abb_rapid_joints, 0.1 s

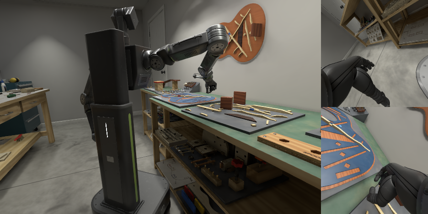R joints 25 107 -48 126 51 -41 66, 404 -437 865, 1 -1 -100, 97 -26 1, 8, tips 15 25 90, 15 54 91, 6 37 62, -9 34 55, -18 33 49. L joints 8 43 -112 78 135 69 -31, 128 289 436, 6 5 -100, -98 -21 -7, 81, tips 13 10 103, 18 -89 104, 3 -90 105, -11 -90 102, -24 -88 86. Torso joints 640. Base. Camera -769 -599 1035, 88 41 -22, 41 -91 -5
T_ROB_R: MoveAbsJ [25.2,106.9,-48.1,126.5,50.9,-40.6,65.8], vmax, fine, tool0;
T_ROB_R: g_MoveTo 8.3;
T_ROB_R: Set_thumb [14.6,24.7,90.2];
T_ROB_R: Set_index [14.6,54.4,91.2];
T_ROB_R: Set_middle [5.5,36.8,62.3];
T_ROB_R: Set_ring [-8.6,33.8,55.5];
T_ROB_R: Set_little [-18.1,33.3,49.4];
T_ROB_L: MoveAbsJ [7.7,43.3,-112.0,78.2,134.8,68.6,-31.1], vmax, fine, tool0;
T_ROB_L: g_MoveTo 80.6;
T_ROB_L: Set_thumb [12.7,10.4,103.3];
T_ROB_L: Set_index [17.7,-89.1,104.2];
T_ROB_L: Set_middle [3.4,-89.6,105.2];
T_ROB_L: Set_ring [-10.5,-90.1,102.1];
T_ROB_L: Set_little [-23.7,-87.9,85.7];
Set_torso [640.2];
Set_base [0.0,0.0,0.0];

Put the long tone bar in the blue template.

T_ROB_R: MoveAbsJ [28.3,120.8,-60.5,127.0,52.1,-27.8,68.6], vmax, fine, tool0;
T_ROB_R: g_MoveTo 8.7;
T_ROB_R: Set_thumb [14.5,24.7,90.2];
T_ROB_R: Set_index [15.0,54.3,91.6];
T_ROB_R: Set_middle [5.5,36.4,62.3];
T_ROB_R: Set_little [-17.9,33.3,49.5];
Set_base [0.1,0.0,0.0];
